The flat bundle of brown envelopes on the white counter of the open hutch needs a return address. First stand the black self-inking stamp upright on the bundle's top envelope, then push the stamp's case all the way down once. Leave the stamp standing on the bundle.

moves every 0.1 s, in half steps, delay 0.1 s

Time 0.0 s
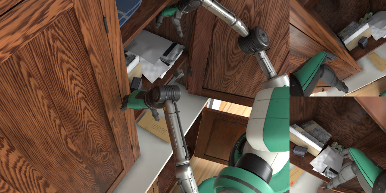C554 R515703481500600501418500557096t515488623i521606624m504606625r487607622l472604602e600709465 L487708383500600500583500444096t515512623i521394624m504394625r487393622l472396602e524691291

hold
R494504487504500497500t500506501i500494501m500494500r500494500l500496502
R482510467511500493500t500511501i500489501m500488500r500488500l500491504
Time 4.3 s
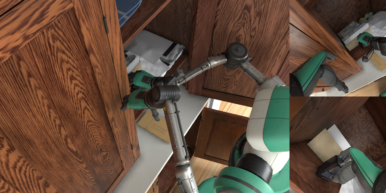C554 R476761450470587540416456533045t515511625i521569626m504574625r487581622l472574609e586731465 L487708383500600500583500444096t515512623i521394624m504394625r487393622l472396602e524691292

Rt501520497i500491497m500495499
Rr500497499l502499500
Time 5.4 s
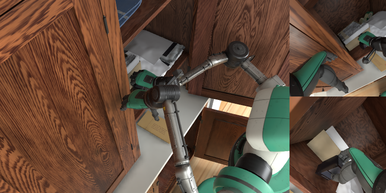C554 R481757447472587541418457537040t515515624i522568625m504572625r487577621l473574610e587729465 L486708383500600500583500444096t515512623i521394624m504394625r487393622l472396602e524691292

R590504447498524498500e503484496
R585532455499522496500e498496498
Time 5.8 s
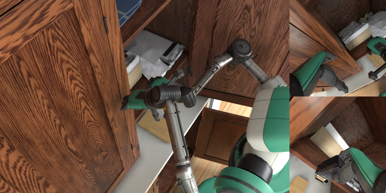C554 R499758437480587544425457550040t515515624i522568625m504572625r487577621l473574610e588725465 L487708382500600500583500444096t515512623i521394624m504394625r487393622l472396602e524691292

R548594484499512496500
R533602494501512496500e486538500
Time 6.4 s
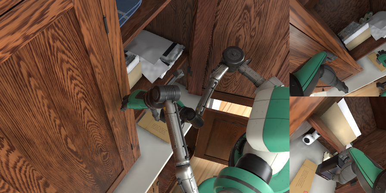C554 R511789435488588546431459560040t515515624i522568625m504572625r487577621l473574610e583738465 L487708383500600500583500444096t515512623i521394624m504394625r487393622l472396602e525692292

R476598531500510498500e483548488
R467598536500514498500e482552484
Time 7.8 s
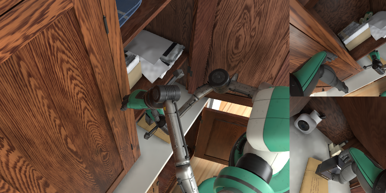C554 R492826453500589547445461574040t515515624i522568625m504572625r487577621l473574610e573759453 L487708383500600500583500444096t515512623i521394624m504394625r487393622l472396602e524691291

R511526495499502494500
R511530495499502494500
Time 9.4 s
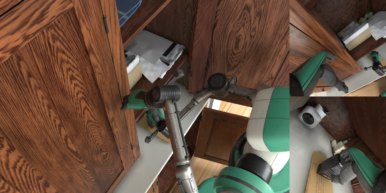C554 R494834453504588547444463574058t515509624i522582625m504582625r487586621l472584610e572763450 L487708383500600500583500444096t515512623i521394624m504394625r487393622l472396602e524691291

Rr500499500l500501500
Rr500495500l500499500
hold
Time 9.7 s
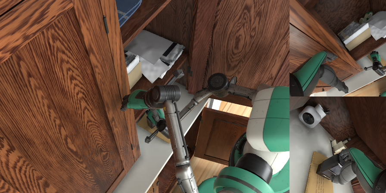C554 R494835453504588547444463575059t515510624i521584626m504583625r487589621l473588609e572763450 L487708383500600500583500444096t515512623i521394624m504394625r487393622l472396602e524691291

Rl500499500
hold
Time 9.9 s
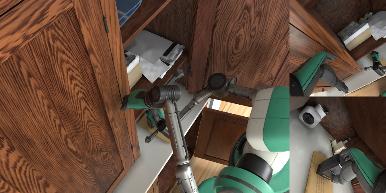C554 R494834453504588547444463575059t515510624i521584626m504583626r487584621l473586609e572763450 L487708383500600500583500444096t515512623i521394624m504394625r487393622l472396602e524691291

R500496500t500498500i500502500m500502500r500502500l500502500
R500478500
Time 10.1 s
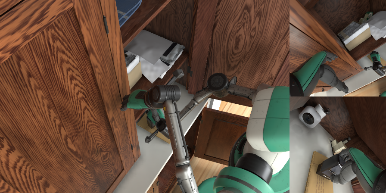C554 R494834453504588547444463575059t515510624i521584626m504583626r487584621l473586609e572763450 L487708383500600500583500444096t515512623i521394624m504394625r487393622l472396602e524691291

R500456500l500501500e500472512
R502442498498500502500e502464516
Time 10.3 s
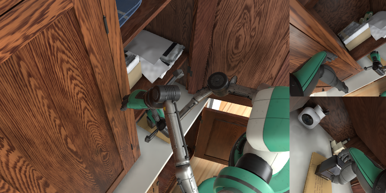C554 R494831453504588547444463575062t515509624i521585626m504585625r487586621l473588609e572763451 L487708383500600500583500444096t515512623i521394624m504394625r487393622l472396602e524691291

R504442497496498503500e511466524
R509460491489496507500
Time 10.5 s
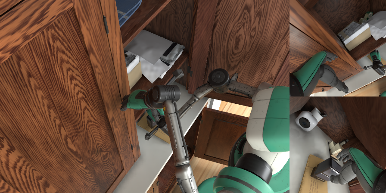C554 R494825452503589546445464575062t515508624i521585626m504585625r487586621l473588609e573759453 L487708383500600500583500444096t515512623i521394624m504394625r487393622l472396602e524691292

R514484488485496508500
R514494488485496510500
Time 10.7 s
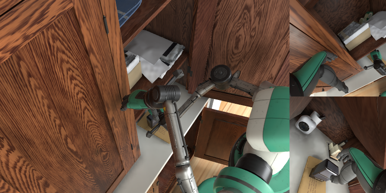C554 R495822451500591541444465576062t515508624i521585626m504585625r487586621l473588609e575756456 L487708383500600500583500444096t515512623i521394624m504394625r487393622l472396602e524691292

R514496488483494510500
R514498486483494510500
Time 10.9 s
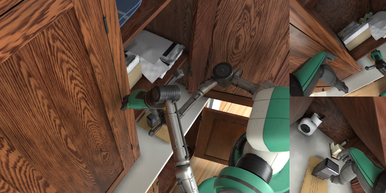C554 R496821449495593536444468576062t515508624i521585626m504585625r487586621l473588609e577756459 L487708383500600500583500444096t515512623i521394624m504394625r487393622l472396602e524691291

R514500486484494512500
R514504488485494510500
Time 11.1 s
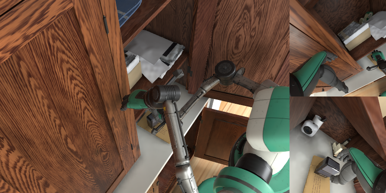C554 R498821447491595530444471577062t515508624i521585626m504585625r487586621l473588609e580756462 L487708383500600500583500444096t515512623i521394624m504394625r487393622l472396602e524691292

R511512489485494508500
R507522493491496505500
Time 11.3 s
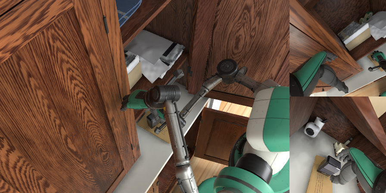C554 R499822446487596524443473577062t515508624i521585626m504585625r487586621l473588609e583756464 L487708383500600500583500444096t515512623i521394624m504394625r487393622l472396602e524691292

R504530497496500503500e504512501
R502532498e497508496
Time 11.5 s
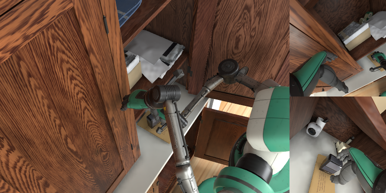C554 R500825445485597521442474578062t515508624i521585626m504585625r487586621l473588609e585757465 L487708383500600500583500444096t515512623i521394624m504394625r487393622l472396602e524691292

R500530498500500500500
R500534500
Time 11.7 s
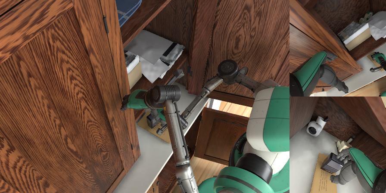C554 R500827445484596521443473578062t515508624i521585626m504586625r487586621l473588609e585758465 L487708383500600500583500444096t515512623i521394624m504394625r487393622l472396602e524691292

R500538500
R500540500
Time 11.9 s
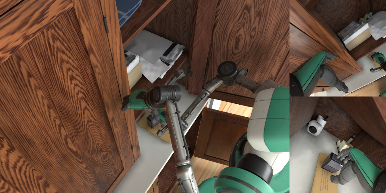C554 R500830445484596522443473578063t515508624i521585626m504586624r487586621l473588609e584759464 L487708382500600501583500444096t515512623i521394624m504394625r487393622l472396602e524691292

R500540502
R502532500m501498502
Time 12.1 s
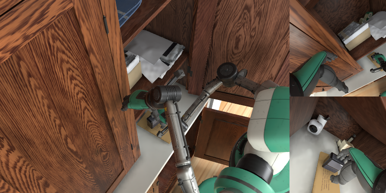C554 R499832445483596523443471577064t515508624i521586625m503587624r487586621l473588609e584761464 L487708382500600501583500444096t515512623i521394624m504394625r487393622l472396602e524691291

Ri501498500m501496502
Ri501497500
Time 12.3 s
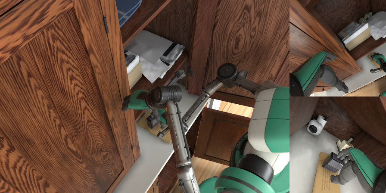C554 R500832445482595524444470577065t515508624i521588625m503589624r487586621l473588609e584762463 L488707382500600501583501444096t515512623i521394624m504394625r487393622l472396602e524691291

Ri501496500m501494503
R499526504
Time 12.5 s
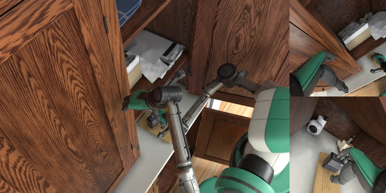C554 R500832445482595524444470577065t515508624i521587625m504588624r487586621l473588609e584762463 L488707382500600501583501444096t515512623i521394624m504394625r487393622l472396602e524691291

R499506504m501494503
R500484502i500497500
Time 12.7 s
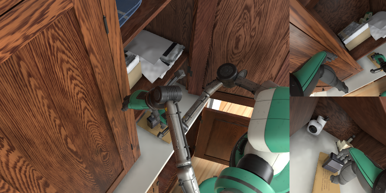C554 R500832445482595524444470577063t515508624i522585625m504587624r487586621l473588609e584762463 L487707382500600501583501444096t515512623i521394624m504394625r487393622l472396602e524691291

R500458502i499500500m501494502e506470513
R507448495
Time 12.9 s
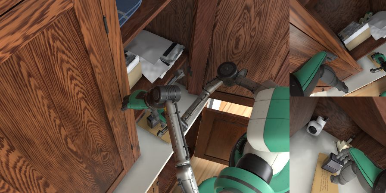C554 R500828445483596523443472577061t515508624i521584625m504585626r487586621l473588609e584760464 L487708383500600500583500444096t515512623i521394624m504394625r487393622l472396602e524691292

R528452473
R553456450i500501500m500502499
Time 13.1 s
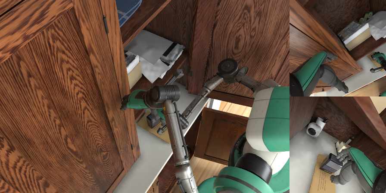C554 R501823444484596522443473578060t515508624i521584625m505582627r487586621l473588609e585757466 L486708383500600500583500444096t515512623i521394624m504394625r487393622l472396602e524691292

R569468436m499504498e507488507
R571478437e502492502
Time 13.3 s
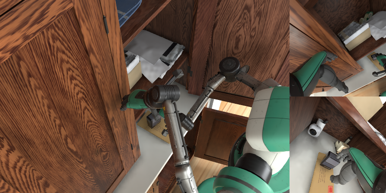C554 R508819438484596521443474578061t515508624i521585625m505583626r487586621l473588609e586756467 L486708383500600500583500444096t515512623i521394624m504394625r487393622l472396602e524691292

R557486449e498496500
R539492465
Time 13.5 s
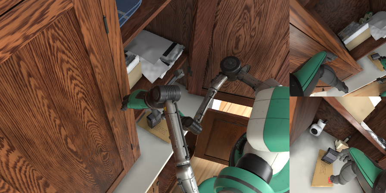C554 R515816431484596521443473578062t515508624i521585625m504585625r487586621l473588609e587755467 L487707383500600500583500444096t515512623i521394624m504394625r487393622l472396602e524691292

R518496482
hold
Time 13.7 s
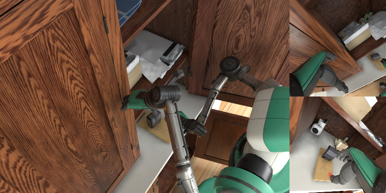C554 R518816428484596521443474578062t515508624i521585625m504585625r487586621l473588609e587755467 L487708383500600500583500444096t515512623i521394624m504394625r487393622l472396602e524691292

hold
hold
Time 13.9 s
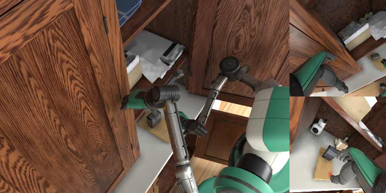C554 R519816428484597521443474578062t515508624i521585625m504585625r487586621l473588609e586755467 L486708383500600500583500444096t515512623i521394624m504394625r487393622l472396602e524691292

hold
hold
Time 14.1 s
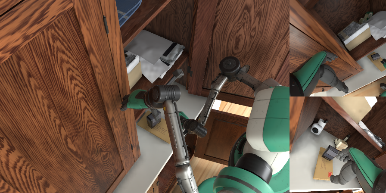C554 R519816428485597521443474578062t515508624i521585625m504585625r487586621l473588609e586755467 L487708383500600500583500444096t515512623i521394624m504394625r487393622l472396602e524691292

hold
hold
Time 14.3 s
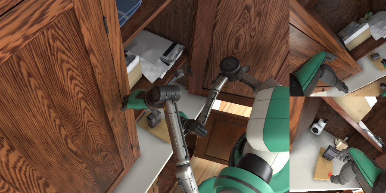C554 R519816428485597521443474578062t515508624i521585625m504585625r487586621l473588609e586755467 L487708383500600500583500444096t515512623i521394624m504394625r487393622l472396602e524691292

hold
hold
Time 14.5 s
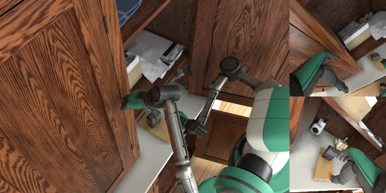C554 R519816428485597521443474578062t515508624i521585625m504585625r487586621l473588609e586755467 L487708383500600500583500444096t515512623i521394624m504394625r487393622l472396602e524691292

done
